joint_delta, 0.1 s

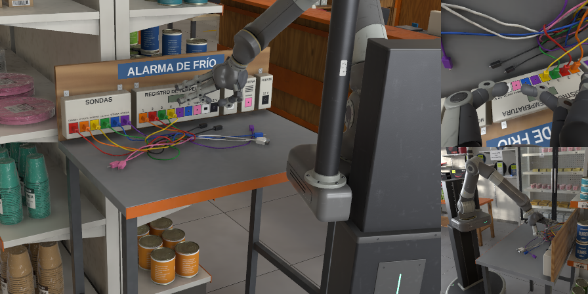R joints 6 31 33 108 -40 17 -49, 673 261 107, 46 29 -84, -15 96 25, 22, tips 0 -24 158, 30 125 157, 0 22 160, -30 124 158. Torso joints 728. Camera -1175 636 687, 91 -20 -36, -20 -98 4

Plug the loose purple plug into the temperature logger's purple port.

R403452359529454517610501t500500500i500500501m500500500r500501500
